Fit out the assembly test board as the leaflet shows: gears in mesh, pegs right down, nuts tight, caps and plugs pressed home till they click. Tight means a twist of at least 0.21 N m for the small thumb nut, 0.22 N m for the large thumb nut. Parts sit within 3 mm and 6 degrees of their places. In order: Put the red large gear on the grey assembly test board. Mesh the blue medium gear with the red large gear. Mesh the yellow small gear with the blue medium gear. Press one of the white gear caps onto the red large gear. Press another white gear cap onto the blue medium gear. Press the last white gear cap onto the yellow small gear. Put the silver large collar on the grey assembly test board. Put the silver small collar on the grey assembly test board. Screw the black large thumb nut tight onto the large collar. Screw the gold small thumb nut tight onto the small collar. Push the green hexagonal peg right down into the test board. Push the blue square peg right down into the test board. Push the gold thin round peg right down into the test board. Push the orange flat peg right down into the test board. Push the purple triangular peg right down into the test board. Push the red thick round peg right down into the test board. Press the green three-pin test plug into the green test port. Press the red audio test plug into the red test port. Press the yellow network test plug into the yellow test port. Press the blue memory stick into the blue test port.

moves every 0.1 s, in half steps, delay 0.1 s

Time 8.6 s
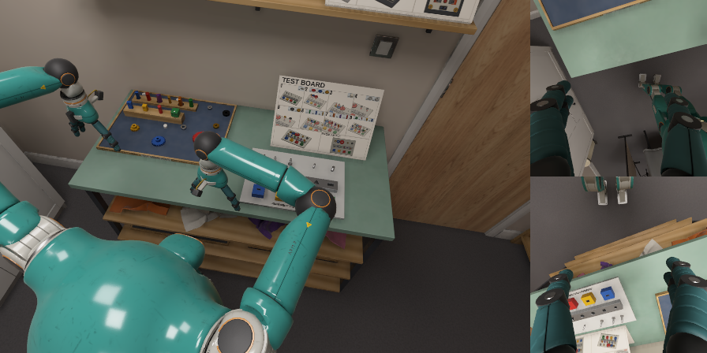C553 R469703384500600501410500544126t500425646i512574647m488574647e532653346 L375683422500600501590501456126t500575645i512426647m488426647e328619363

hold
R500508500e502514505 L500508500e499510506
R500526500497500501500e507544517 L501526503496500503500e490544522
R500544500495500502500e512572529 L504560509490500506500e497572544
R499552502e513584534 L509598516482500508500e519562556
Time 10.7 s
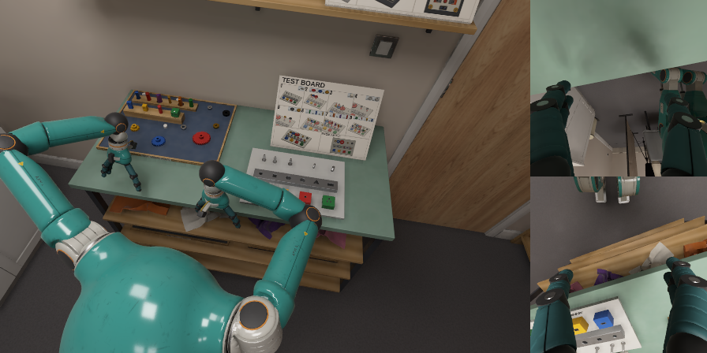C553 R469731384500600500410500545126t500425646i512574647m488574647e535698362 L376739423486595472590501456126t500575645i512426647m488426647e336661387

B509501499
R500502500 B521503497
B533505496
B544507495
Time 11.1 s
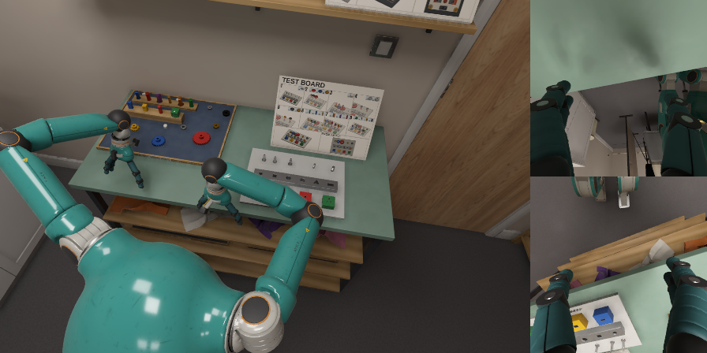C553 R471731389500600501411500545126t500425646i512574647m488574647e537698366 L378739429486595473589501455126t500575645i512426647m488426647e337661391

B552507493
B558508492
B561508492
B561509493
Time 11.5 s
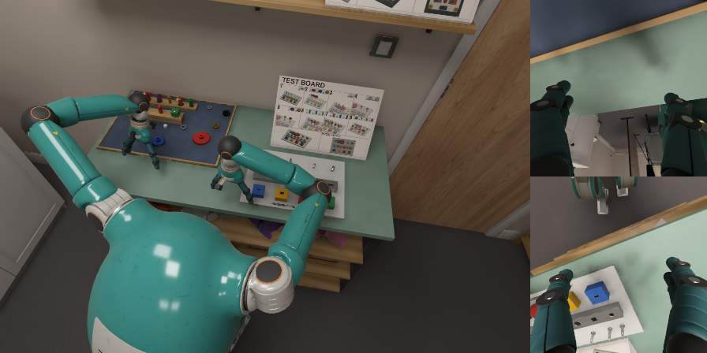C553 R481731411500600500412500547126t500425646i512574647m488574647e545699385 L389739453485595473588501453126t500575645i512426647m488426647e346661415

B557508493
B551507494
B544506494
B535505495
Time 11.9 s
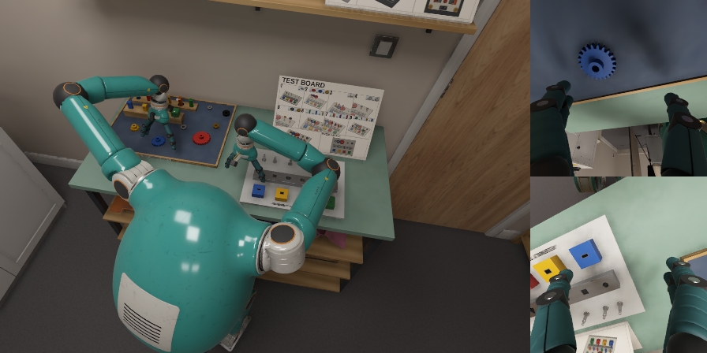C553 R491732434500600500413500549126t500425646i512574647m488574647e555699407 L400740478484595473587501451126t500575645i512426647m488426647e357661441

B523503497
L497498496500500500500 B510502499
hold
hold
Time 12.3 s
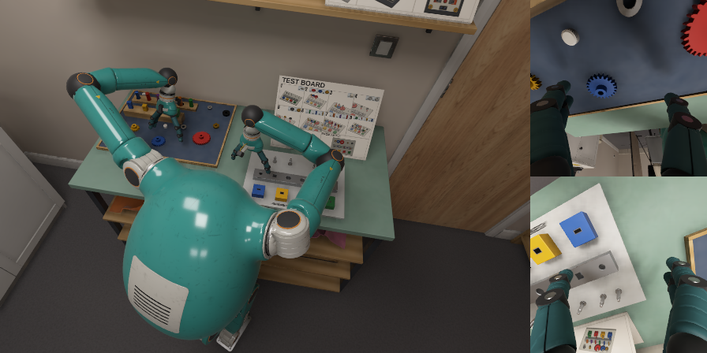C553 R495732442500600500413500549126t500425646i512574647m488574647e560699417 L404739487484595473587501451126t500575645i512426647m488426647e362661453

hold
hold
hold
hold
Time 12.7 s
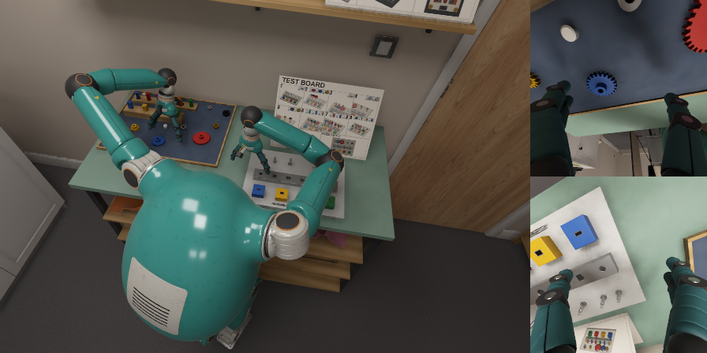C553 R495732442500600500413500549126t500425646i512574647m488574647e560699416 L404739487484595473587501451126t500575645i512426647m488426647e362661452

hold
hold
L502498501
L502496501
L502494501503500499500e496502498
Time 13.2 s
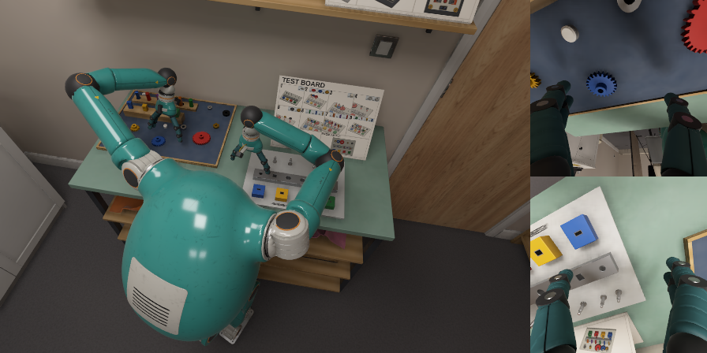C553 R495732442500600500413500549126t500425646i512574647m488574647e560699417 L404739487484595473587501451126t500575645i512426647m488426647e362661453

L502494501e493504496
L504492502503498499500e496498495
L504490502505498498500
L505486503
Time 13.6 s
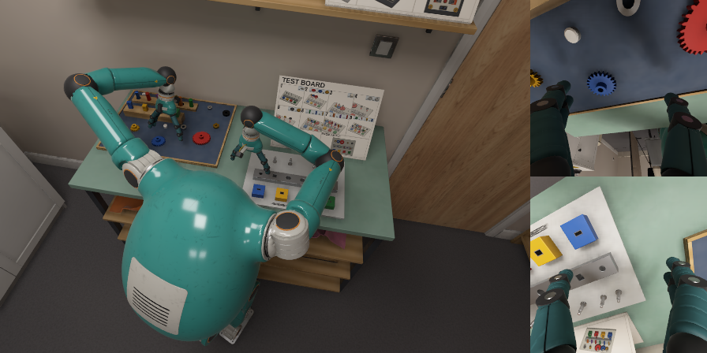C553 R495732442500600500413500549126t500425646i512574647m488574647e560699417 L404737487485596475587501452126t500575645i512426647m488426647e362661452

L507486504504500497500
L505486503505498498500e496498495
L508484502505498498500e493504496
L510484503506498497500e493506496
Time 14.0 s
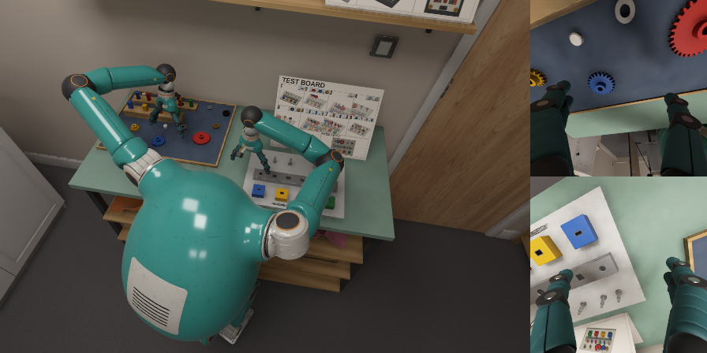C553 R495732442500600500413500549126t500425646i512574647m488574647e560699417 L406734488487597479588502452126t500575645i512426647m488426647e360661451

L510484503506500497500e493506496
L512482502506500497500e495504497
L513482500505500496500e495502497
L513482500505500496500e495504497
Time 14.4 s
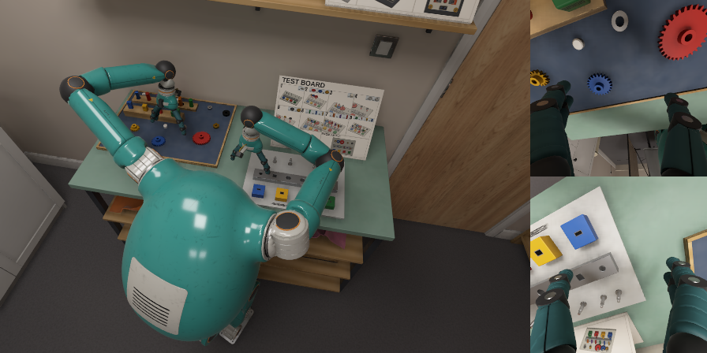C553 R495732442500600500413500549126t500425646i512574647m488574647e560699417 L408730489489598484588502453126t500575645i512426647m488426647e359662450

L513482500506498497500e495506497
L515482501506500497500e497506501
L515480501506500497500e496504500
L516482500506500497500e496504500
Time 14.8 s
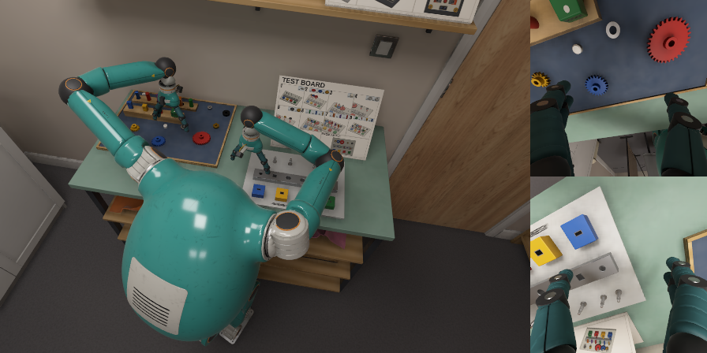C553 R495731442500600500413500549126t500425646i512574647m488574647e560699417 L412726489492599488588501453126t500575645i512426647m488426647e358663450

L517482498506502494500e496504498
L515482497505502496500e499506502
L514482499505500496500e499504502
L516484500505500496500e499504502
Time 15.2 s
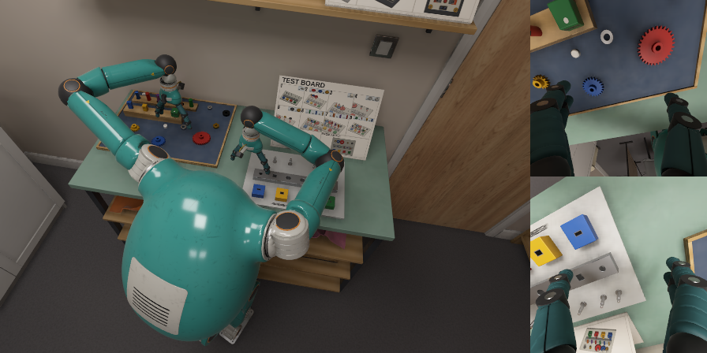C553 R495732442500600500413500549126t500425646i512574647m488574647e560699417 L415722489496600493588500453126t500575645i512426647m488426647e357664450

L514484499506502497500e499504502
L514484496505502498500
L513486498504502497500
L511490497504502497500
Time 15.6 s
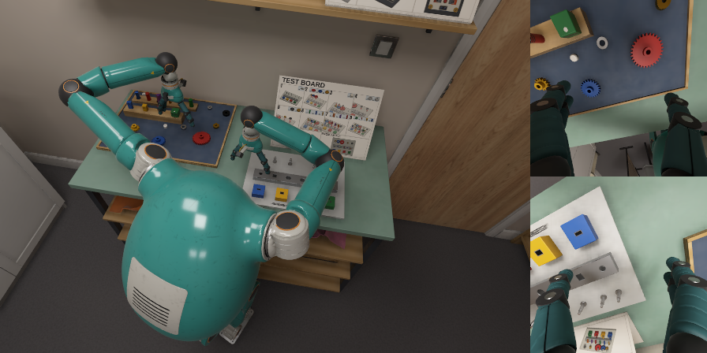C553 R495732442500600500413500549126t500425646i512574647m488574647e560699417 L419718488498600497588500452126t500575645i512426647m488426647e357664450

L510488499
L507490499504500497500
L507492499
L505494498
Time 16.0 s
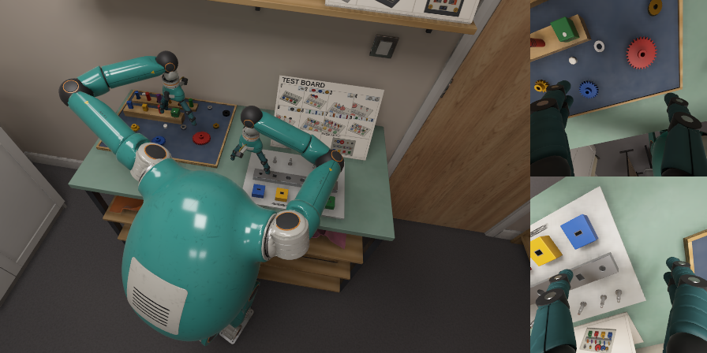C553 R495732442500600500413500549126t500425646i512574647m488574647e560699417 L421716488500600499587500451126t500575645i512426647m488426647e357664450

L504496497
hold
L500498500
hold
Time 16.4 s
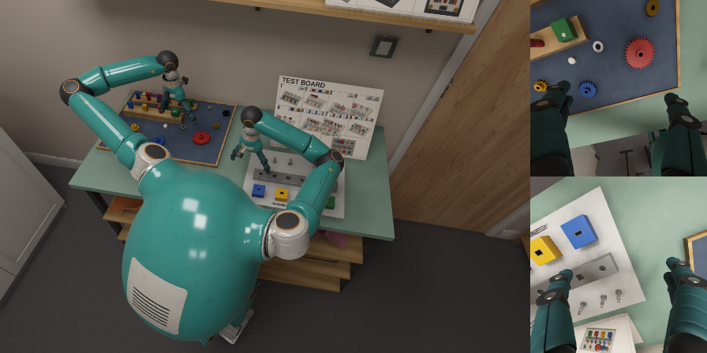C553 R495732442500600500413500549126t500425646i512574647m488574647e560699417 L421716488500600499587500451126t500575645i512426647m488426647e357664450

hold
R504498502 L502502501t500499500i500501500m500501500
R519494503500504500500e518482492 L511506501t500491500i500509500m500509500
R540488506500508500500e537460482 L520510502t500488500i500512500m500512500
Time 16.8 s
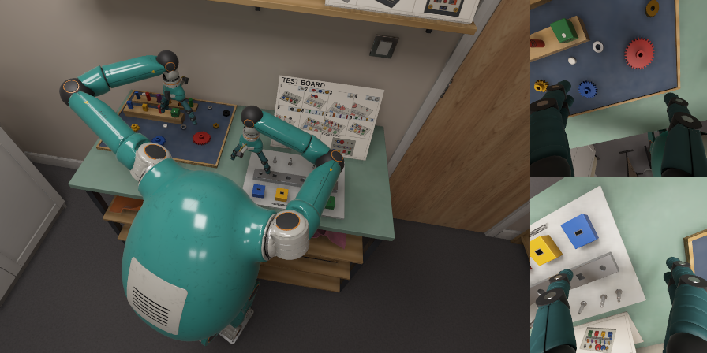C553 R495731442500600500413500550126t500425646i512574647m488574647e560699416 L422716488500600499587500451126t500574646i512427647m488427647e358664451

R578476511500514500500e569432458 L527510501503502499500t500489500i500511500m500511500
R617464511500520500500e590408431 L527510501t500492500i500511500m500511500
R649452502500526500500e600416404 L527510501500500500500t500494500i500511500m500511500
R668448489500528500500e594452390 L525512500t500494500i500511500m500511500
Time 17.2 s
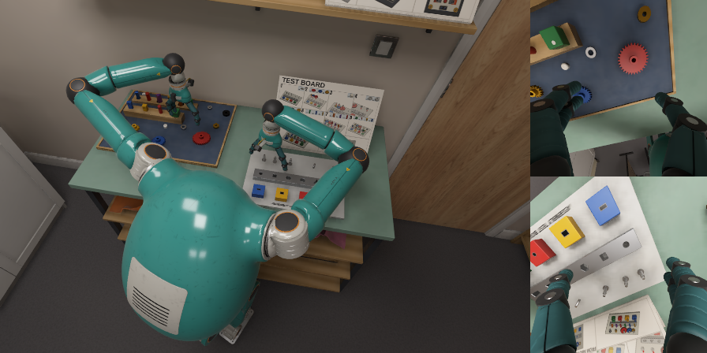C553 R516725444501600501420500560126t500425646i512574647m488574647e574684407 L427718488500600500587500450101t500560646i512443647m488442647e360666455

R676442473500530500500e585452373 L524512502t500494500i500511500m500511500
R677442455498532499500e569454365 L524516502t500493500i500511500m500511500
R670440435498532499500e555466361 L521518500t500492500i500511500m500511500
R660444419498532499500e539472362 L518520501t500492500i500511500m500511500
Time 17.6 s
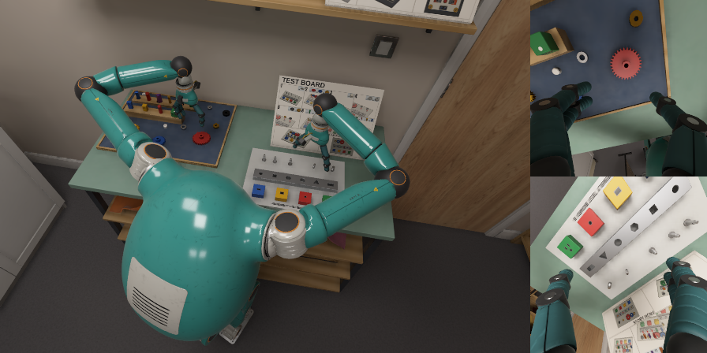C553 R554712436500600500436500577126t500425646i512574647m488574647e593673380 L433721489500600500587500451079t500553646i512456647m488456647e364669459

R654454402500534500500e526480357 L518522501t500491500i500512500m500512500
R641466388501534498500e511484354 L515522501t500491500i500512500m500512500
R628484374499532497500e495482351 L513526500t500491500i500512500m500512500
R614494362498532499500 L512526500t500489500i500506500m500506500
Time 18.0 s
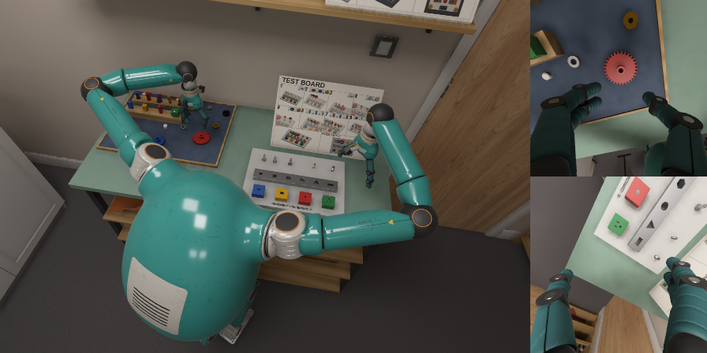C553 R587703414500600501458499591126t500425646i512574647m488574647e599668347 L436726489500600500587500451055t500542646i512470647m488470647e366672463

R597500350498532499500 L509526500t500488500i500506500m500506500
R582500345498534499500 L507526499t500487500
R562500340498532499500 L504528500t500497499i500504499m500504499
R546500341498530499500 L504528500t500489496i500510497m500510497
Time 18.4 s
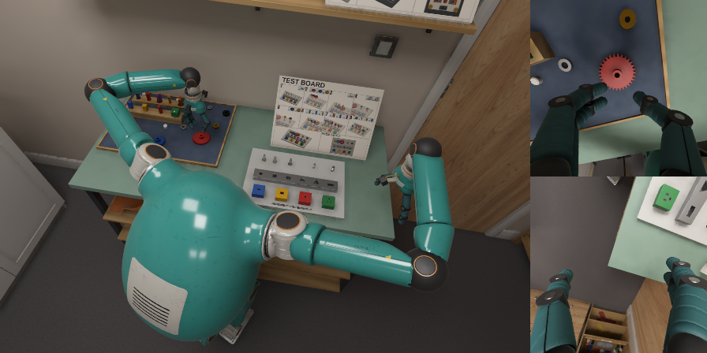C553 R608703380500600500482500598126t500425646i512574647m488574647e591663314 L438732489500600500587500451034t500528646i512477647m488477647e368674464

R527498358498526499500 L504526500t500496499i500503499m500503499
R516498379498524499500e428492427 L502528501t500490498i500505499m500505499
R505500416500516500500e451500453 L502524501t500501501i500495501m500495501
R502500451500510500500 L502516501t500502501
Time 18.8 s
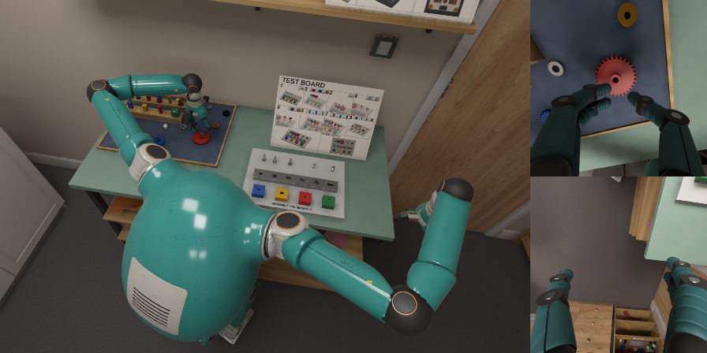C553 R613703350500600500501500600126t500425646i512574647m488574647e573659292 L439738489500600500587500451020t500520644i512483645m488483645e368676465

R501500478 L502510501
Li500498501m500498501
hold
hold
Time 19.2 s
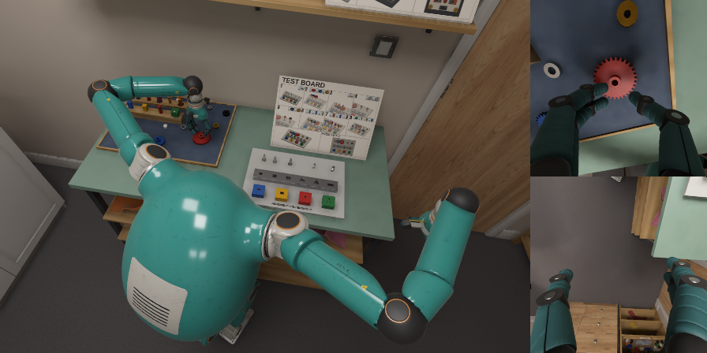C553 R613703346500600500504500600126t500425646i512574647m488574647e569659288 L439740489500600500587500451029t500523645i512477647m488477647e368677466

hold
L499500502501478498500
L500500504501454498500
L500500504500444500500
L502500505499444502500
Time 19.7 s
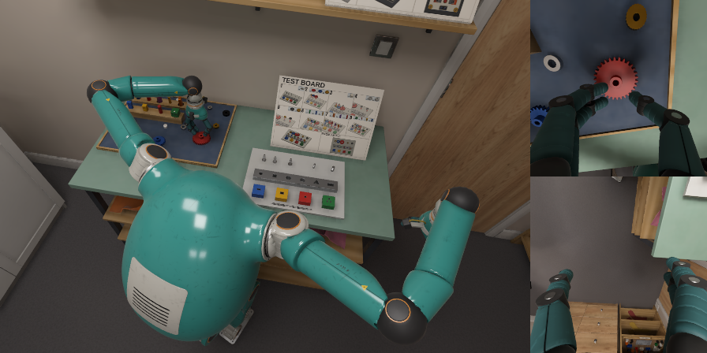C553 R613703346500600500504500600126t500425646i512574647m488574647e569659288 L439740490501600501594499466029t500523645i512477647m488477647e368676465

L502502505500446500500
L502502505502444501500
L500500504502446501500
L502500505500452500500
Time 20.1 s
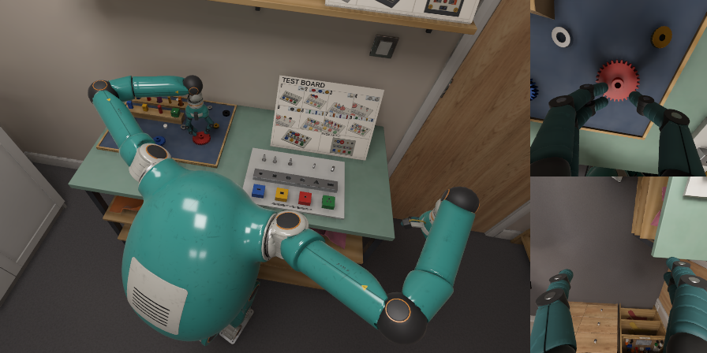C553 R613703346500600500504500600126t500425646i512574647m488574647e569659288 L439740491500600501600500509029t500523645i512477647m488477647e369677466

L501504507500470500500
L501508507
L502508505
hold
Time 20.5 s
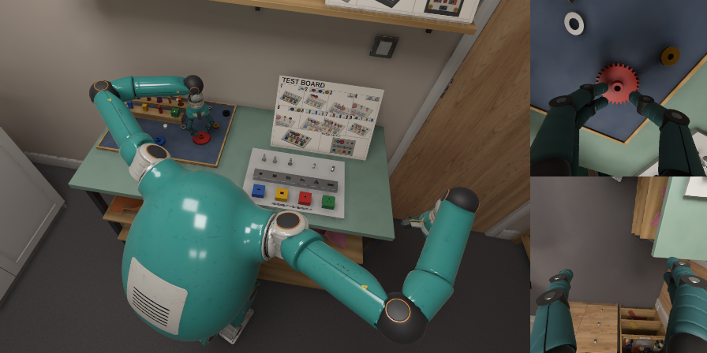C553 R613703346500600500504500600126t500425646i512574647m488574647e569659288 L440741492500600501595500532029t500523645i512477647m488477647e369678467

hold
hold
hold
L498514499498492499500
L498528499498486499500
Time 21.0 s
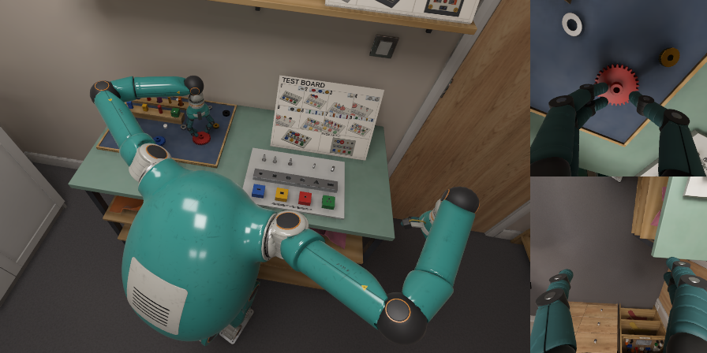C553 R613703346500600500504500600126t500425646i512574647m488574647e569659288 L440742492500600501595499532029t500523645i512477647m488477647e369678467

L498526499500490500500
L500516500500496500500
L500510500
hold
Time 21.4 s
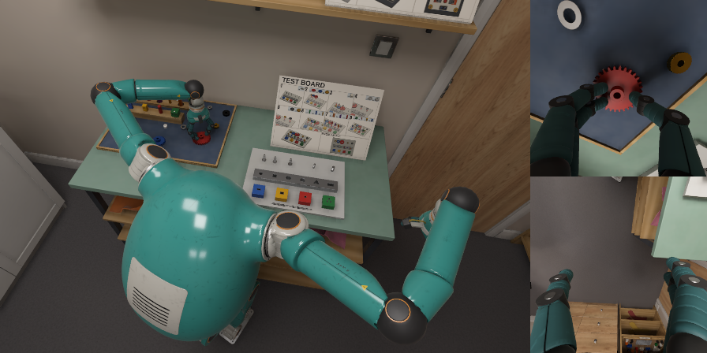C553 R613703346500600500504500600126t500425646i512574647m488574647e569659288 L439747492500600500592500538029t500523645i512477647m488477647e369680467

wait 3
Lt500496501i500505500m500505500
hold
Lt500496500i500505500m500506500
Lt500494500i500505500m500506500
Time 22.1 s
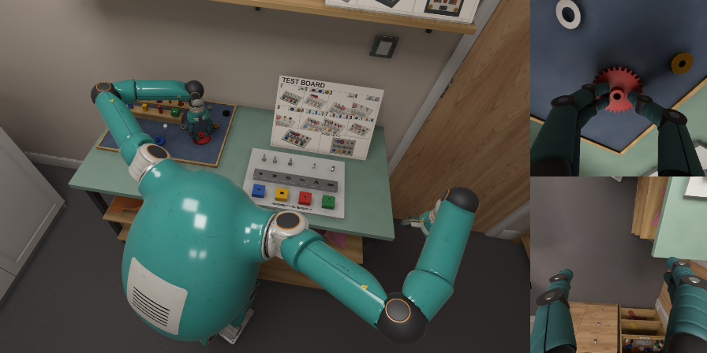C553 R613703346500600500504500600126t500425646i512574647m488574647e569659288 L439747492500600500592500538023t500521646i512481647m488481647e369680467

Lt500494500i500505500m500506500
Lt500495500i500506500m500506500
Lt500498499i500501499m500502499
Lt500492496i500505497m500506497
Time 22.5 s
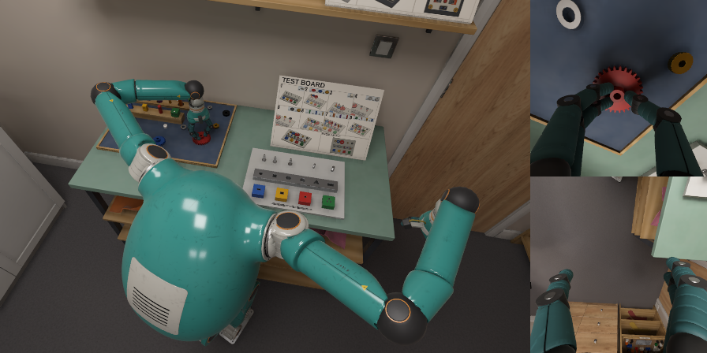C553 R613703346500600500504500600126t500425646i512574647m488574647e569659288 L439747492500600500592500538014t500516646i512485647m488486648e369680467

Lt500486493i500510495m500510495
Lt500482492i500513495m500514494
hold
Lt500484493
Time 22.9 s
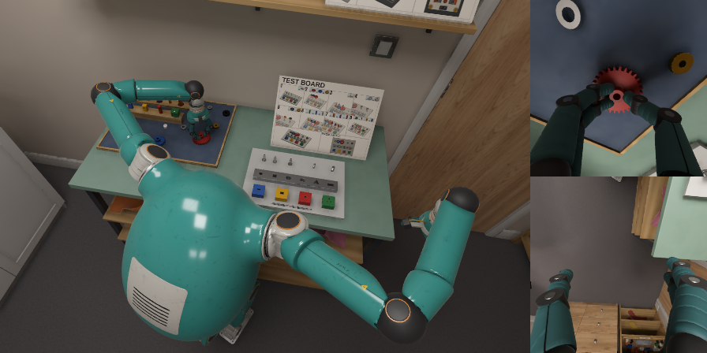C553 R613703346500600500504500600126t500425646i512574647m488574647e569659288 L439747492500600500592500538011t500514645i512486646m488486646e369680467

hold
Li500513495
hold
L500492500
L500476500e499488497
L510454499e508482502
L526436494
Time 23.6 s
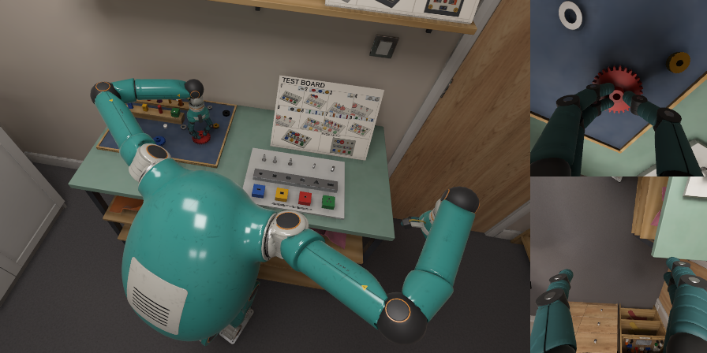C553 R613703346500600500504500600126t500425646i512574647m488574647e569659288 L439745492500600500592499538011t500514645i512486646m488486646e369679467

L552432485
L581438476499500502500
L602454471
L614472466
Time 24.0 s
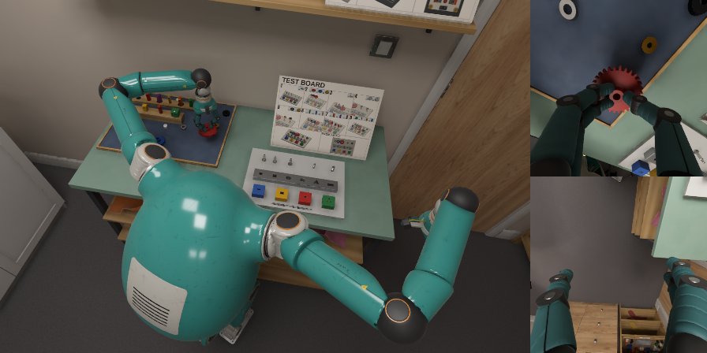C553 R613703346500600500504500600126t500425646i512574647m488574647e569659288 L454729488500600500592500538011t500514645i512486646m488486646e384679476

L616484463e613514543
L615492460500498500500e617504532
L616498458
L616500458
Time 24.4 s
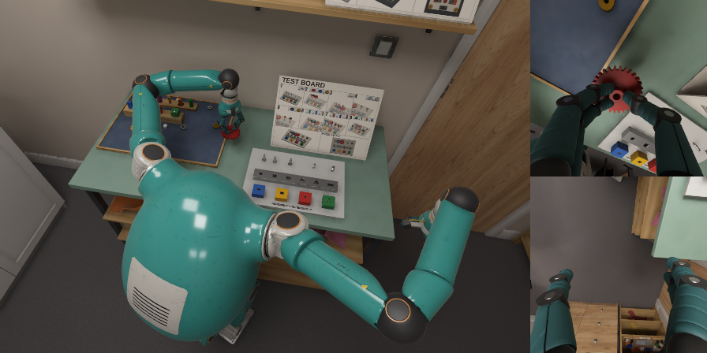C553 R613703346500600500504500600126t500425646i512574647m488574647e569659288 L476726481500600500592500539011t500514645i512486646m488486646e403681483

L614500458
L614500458500500500500
L615502456
L615504456498498499500
